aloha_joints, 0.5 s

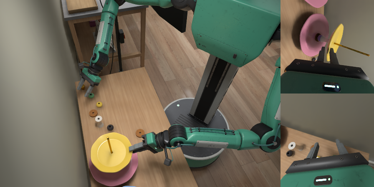R joints 32 77 -67 102 17 -31 -106, 572 -530 118, 71 -9 -70, -12 -99 1, 60. L joints 38 16 -59 86 29 -34 -77, 678 -80 163, 60 -64 -48, 33 -35 88, 17. Torso joints 745. Base. Camera 956 170 1051, -48 -37 -79, -62 79 1
[0.670, 0.281, -1.026, 1.509, 0.505, -0.598, -1.345, 0.16, 0.557, 1.349, -1.169, 1.772, 0.297, -0.533, -1.856, 0.54, 0.745, 0.000, 0.000, 0.000]

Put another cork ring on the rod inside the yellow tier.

[0.619, 0.323, -1.035, 1.658, 0.333, -0.716, -1.326, 0.52, 0.557, 1.349, -1.169, 1.771, 0.298, -0.532, -1.856, 0.54, 0.745, 0.000, 0.000, 0.000]
